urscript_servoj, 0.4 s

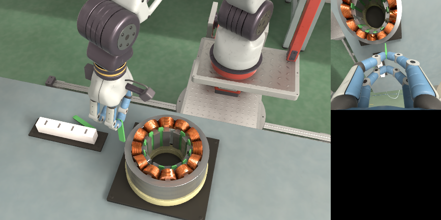R joints 26 18 94 -5 66 -14, 774 -252 235, 0 -9 -100, 99 -17 2, 0, tips 18 -5 145, 18 8 145, -18 5 145, -18 -4 145. Torso joints 380. Base. Camera 1202 -41 856, -60 -13 -79, -23 97 1
servoj([0.4463, 0.3144, 1.6442, -0.0879, 1.1443, -0.2415])
rq_move(255)
set_thumb([0.018, -0.005, 0.145])
set_index([0.018, 0.008, 0.145])
set_middle([-0.018, 0.005, 0.145])
set_ring([-0.018, -0.004, 0.145])
set_torso([0.380])
set_base([0.000, 0.000, 0.0000])

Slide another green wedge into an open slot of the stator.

servoj([0.3132, 0.3093, 1.6869, -0.0918, 1.1460, 0.2435])
set_thumb([0.018, 0.021, 0.127])
set_index([0.018, -0.031, 0.117])
set_middle([-0.018, -0.032, 0.116])
set_ring([-0.018, 0.035, 0.115])
